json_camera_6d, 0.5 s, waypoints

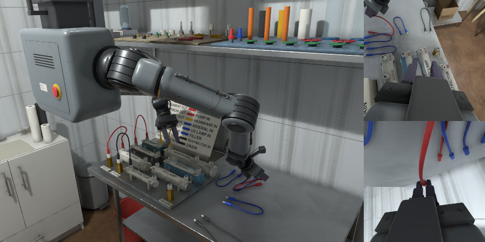R 360 244 1260, 69 51 52, -37 -37 85, 12. L -42 90 1329, 31 87 -38, -92 17 -36, 36. Base. Camera 1615, -3 -94 -35
{"right": {"position": [0.360, 0.244, 1.260], "rotation": [-0.626, 0.776, 0.070, -0.367, -0.373, 0.852], "gripper": 0.012}, "left": {"position": [-0.042, 0.090, 1.329], "rotation": [0.252, -0.463, -0.849, -0.916, 0.170, -0.365], "gripper": 0.036}, "base": [0.000, 0.000, 0.000]}

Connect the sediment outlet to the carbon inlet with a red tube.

{"right": {"position": [0.235, 0.204, 1.179], "rotation": [-0.978, 0.183, 0.096, 0.008, -0.431, 0.902], "gripper": 0.000}, "left": {"position": [-0.042, 0.090, 1.329], "rotation": [0.253, -0.463, -0.850, -0.916, 0.169, -0.364], "gripper": 0.036}, "base": [0.000, 0.001, 0.000]}
